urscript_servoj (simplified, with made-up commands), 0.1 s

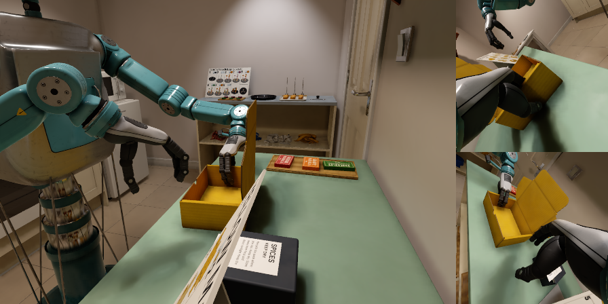R joints 38 38 -22 109 57 -77 -7, 516 -201 951, 8 7 -99, 74 67 10, 69, tips 15 5 124, 21 89 125, 4 89 125. L joints 55 15 -33 45 85 -76 -94, 568 115 817, 10 -24 -96, 9 97 -24, 11, tips 17 -36 124, 21 -63 125, 4 -60 126. Torso joints 313. Base. Camera 787 -606 1162, -28 90 -32, 96 29 -3
right: servoj([0.6615, 0.6594, -0.3892, 1.9091, 0.9929, -1.3355, -0.1291])
right: rq_move(71)
right: set_thumb([0.015, 0.005, 0.124])
right: set_index([0.021, 0.089, 0.125])
right: set_middle([0.004, 0.089, 0.125])
left: servoj([0.9592, 0.2545, -0.5818, 0.7785, 1.4775, -1.3334, -1.6471])
left: rq_move(227)
left: set_thumb([0.017, -0.036, 0.124])
left: set_index([0.021, -0.063, 0.125])
left: set_middle([0.004, -0.060, 0.126])
set_torso([0.313])
set_base([0.000, 0.000, 0.0000])

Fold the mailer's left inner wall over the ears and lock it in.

right: rq_move(70)
right: set_index([0.021, 0.088, 0.125])
left: rq_move(171)
left: set_thumb([0.016, -0.023, 0.124])
left: set_index([0.021, -0.074, 0.125])
left: set_middle([0.004, -0.073, 0.125])
set_base([0.000, 0.000, 0.0001])
